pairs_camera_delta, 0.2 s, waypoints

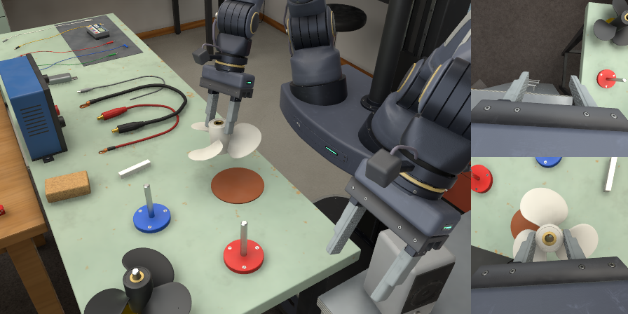R -35 -70 955, -18 94 29, -77 -32 55, 45. L 148 132 524, -37 84 39, -51 -53 67, 68. Camera 657, 0 -79 -62

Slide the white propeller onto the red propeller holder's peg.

R: position x=+5 y=-23 z=-50 rotation rx=+0.6 ry=+0.1 rz=+0.7 grip=-15 | L: position x=+0 y=+0 z=+0
